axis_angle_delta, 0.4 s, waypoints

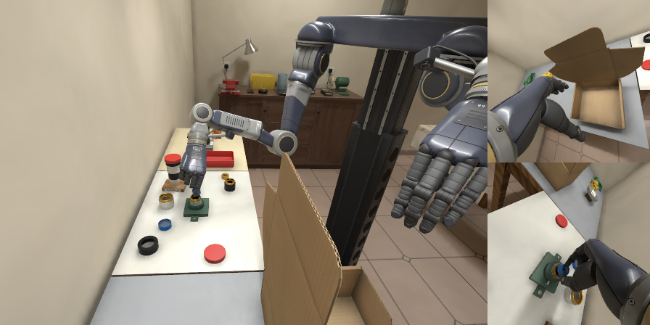R 543 -216 878, 15 -9 -98, 49 87 0, 12, tips 16 27 125, 16 63 125, 7 45 63, -10 43 56, -22 42 51. L 464 322 1145, 0 0 -100, -100 0 0, 96, tips 15 12 123, 21 -106 124, 4 -106 125, -13 -107 122, -28 -104 102. Base. Camera 846 393 1342, -56 -68 -47, -79 61 5

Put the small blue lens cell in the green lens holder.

right position: 0.3 0.1 -1.1; rotation: -0.18 -0.98 0.02 2.8; gripper: 0.0; thumb: 0.1 1.0 -0.2; index: 0.1 -0.9 -0.3; middle: 0.0 0.0 0.0; ring: 0.0 0.0 0.0; little: 0.0 0.0 0.0
left position: 0.0 0.0 0.0
base: 0.0 0.0 0.0
